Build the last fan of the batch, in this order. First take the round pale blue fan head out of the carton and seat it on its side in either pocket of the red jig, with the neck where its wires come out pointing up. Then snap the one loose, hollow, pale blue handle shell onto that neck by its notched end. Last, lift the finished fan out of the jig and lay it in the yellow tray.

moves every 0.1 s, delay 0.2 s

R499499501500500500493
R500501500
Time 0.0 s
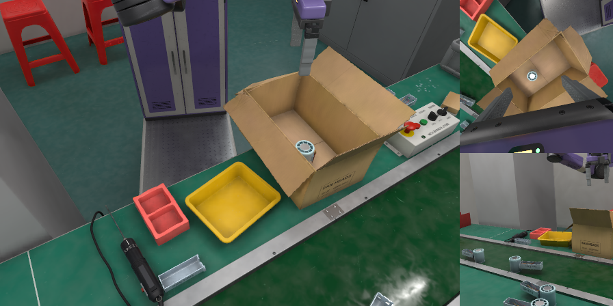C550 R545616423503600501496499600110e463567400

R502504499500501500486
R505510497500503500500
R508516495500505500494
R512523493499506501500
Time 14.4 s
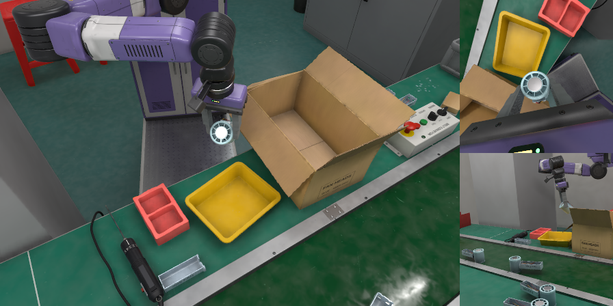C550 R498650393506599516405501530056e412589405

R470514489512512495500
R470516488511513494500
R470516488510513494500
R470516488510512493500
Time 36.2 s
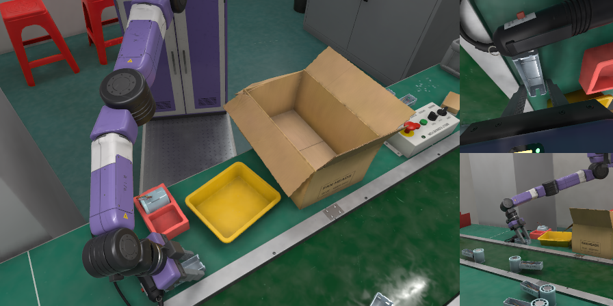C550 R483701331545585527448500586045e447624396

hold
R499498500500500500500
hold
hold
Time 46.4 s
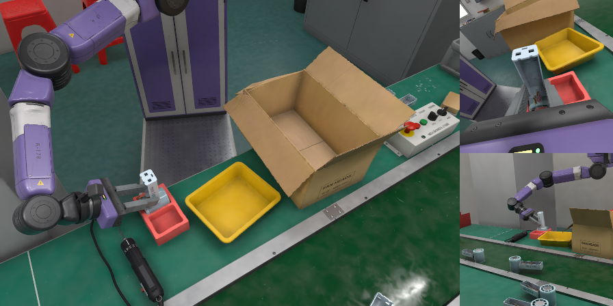C550 R454684372567551553555513418035e400612412

R502518505
R502519505
hold
hold
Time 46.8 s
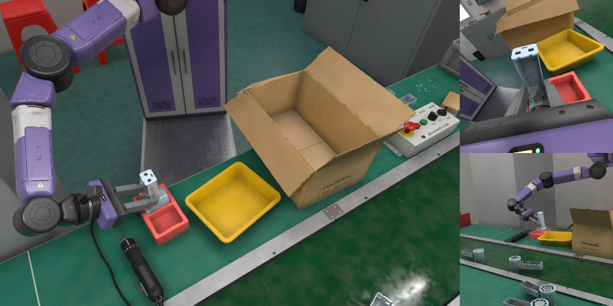C550 R454685372568549554555513418036e401613412

hold
R502519505
R502520505
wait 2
R502515504
R501510503
R501505502
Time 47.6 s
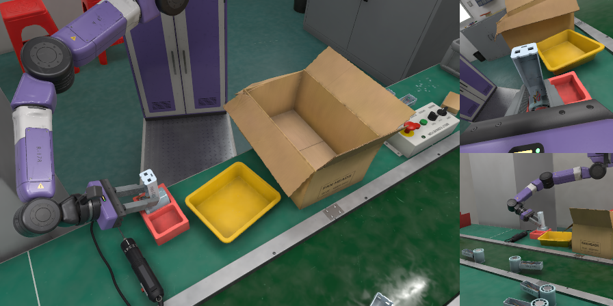C550 R454685372569549554555513418035e401614412

R501500501
R500497500
R500495500
R500494500
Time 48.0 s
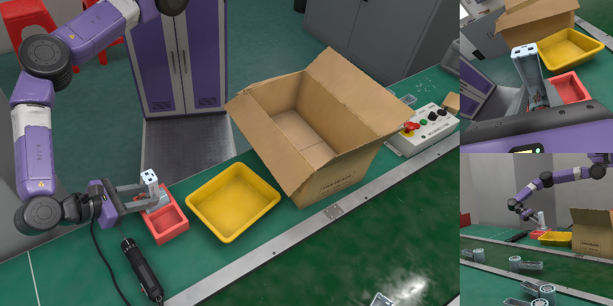C550 R454685373567551553555513418035e400613412

R501495500
R501496500
hold
hold
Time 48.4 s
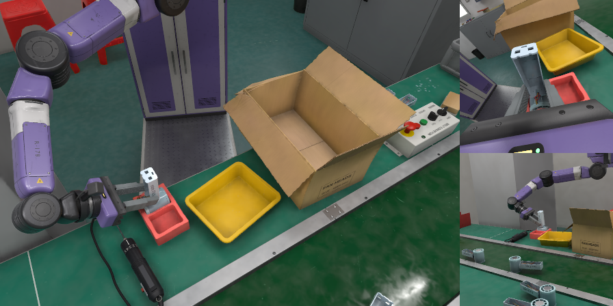C550 R454683372567552553555513418035e399611412

hold
hold
hold
R500500501
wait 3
R501496501500500499500
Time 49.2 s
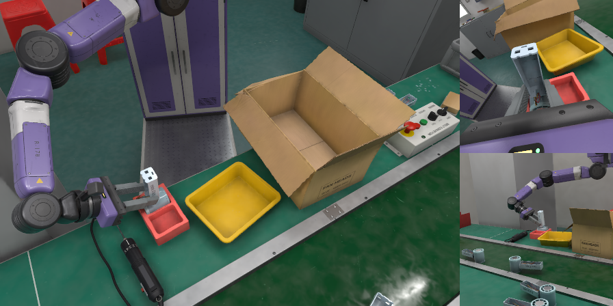C550 R454683372567552553555513418035e399611412

R502493501
R502491501500500499500
R502491501
R501494500500500499500
R501497500
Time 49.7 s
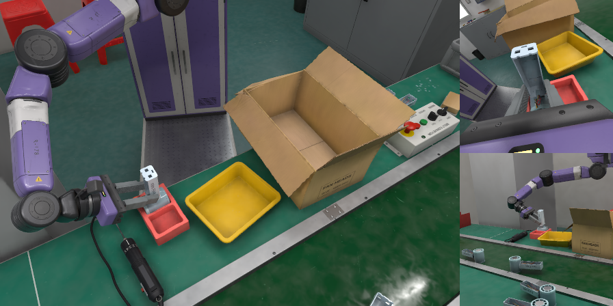C550 R454681372568551553555513418035e399610413

R500502501
R499507501
R499509501
R499508501
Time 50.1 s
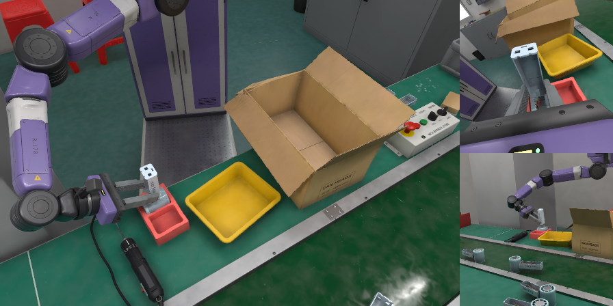C550 R454680372568550553555512418035e399610413

R499505501
R499503501
R500502501
R500502501
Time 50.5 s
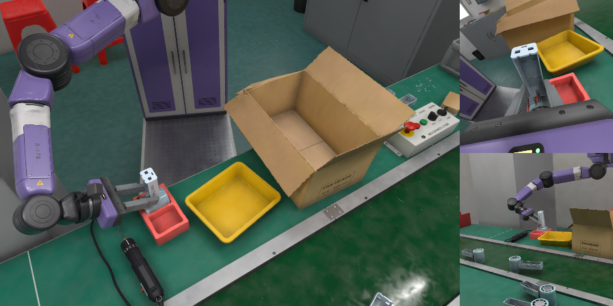C550 R454684372568550553555512418035e399613413

R500504501
R500507501499500501500e502498499
R501511502e501500500
R501515503498500503500
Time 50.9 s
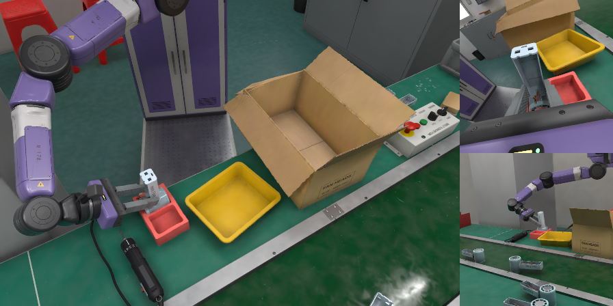C550 R454685373568550554555512418035e400614413

R501520503
R501523504
R501524504497500504500
hold
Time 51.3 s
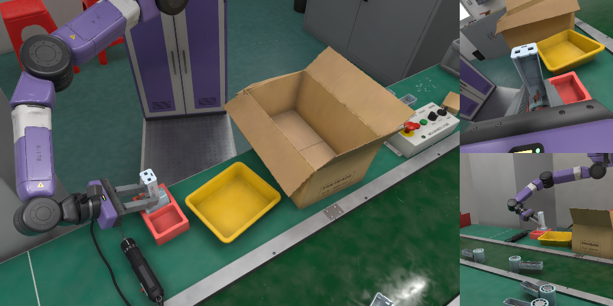C550 R454685373569549554556512418035e401613412

hold
R501520503498500504500
R501516502
R501511502498500503500
R501507501498501502500
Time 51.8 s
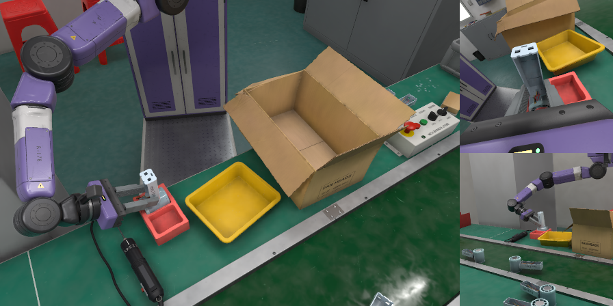C550 R454685373569549554556512418035e401614412

R500503501
R500500500499500501500
R500498500
R501497500
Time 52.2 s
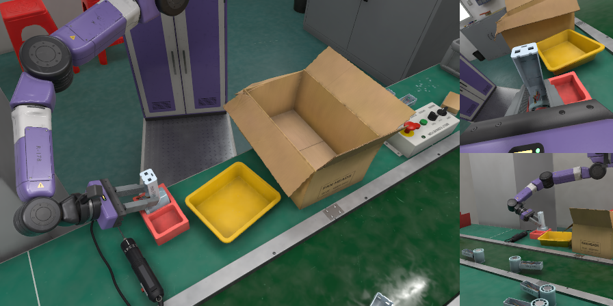C550 R454685373569549554555512418035e400613412

R501495500
R501496500
R500497500
hold
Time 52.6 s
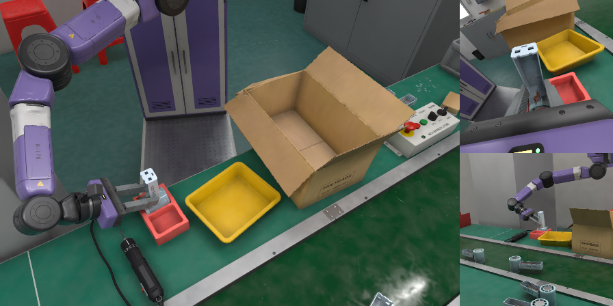C550 R454684372568550553555512418035e400612412

hold
hold
R502495501500501500500
R503491500501501500500
R503484500
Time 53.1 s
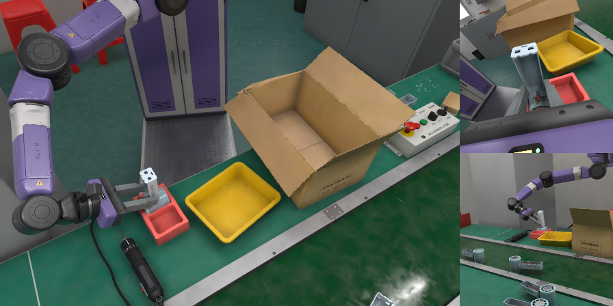C550 R454684372568550553555512418035e400612412

R504479500
R503477499
R502478499
R502484500
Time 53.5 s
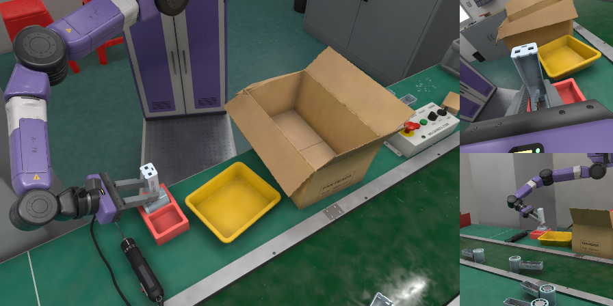C550 R455677372569550553555513417035e399608413

R501492500
R500505501
R499515502
R499520503
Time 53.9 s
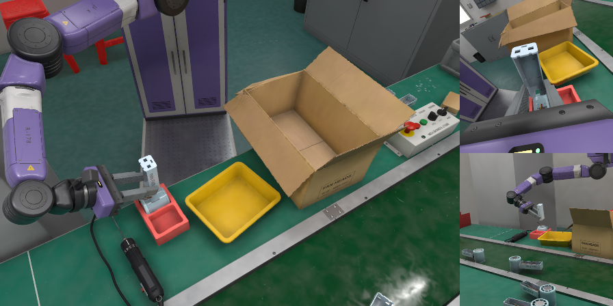C550 R456671372569550553555513417035e398604413

R498520502
R497517502
R497513501
R498509501
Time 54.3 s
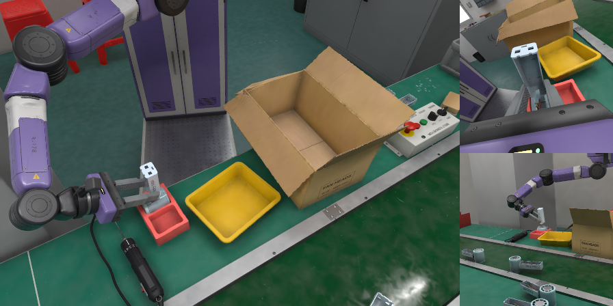C550 R455679372569549553555513417035e399610413

R499506501
R500503500
R500502501
R500502501
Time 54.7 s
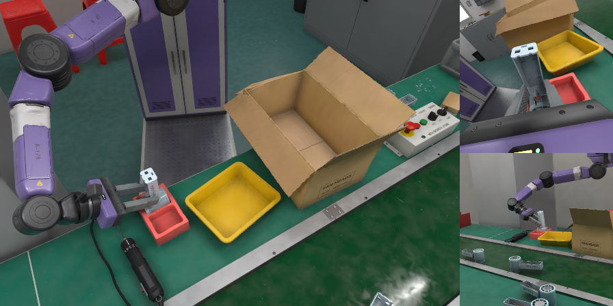C550 R454684372569549553555513417035e400613413

R500501501
R500502501
hold
hold
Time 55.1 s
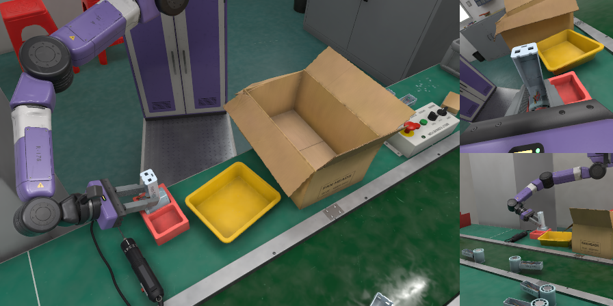C550 R454685372569549553555513417035e400614412

hold
R501500500
R501499500
R501498500
R501496500
hold
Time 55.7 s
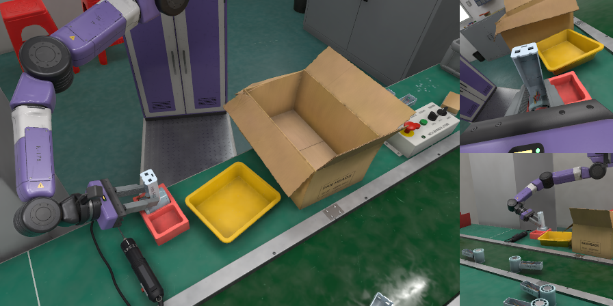C550 R454685372569549553555513417035e400614412

R500497501
hold
hold
hold
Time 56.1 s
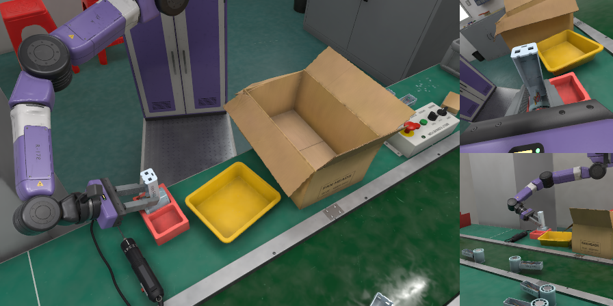C550 R454684372569550553555513417035e400613413

R500500500
R500501500499500501500
R500501501
R500501501
R500503501
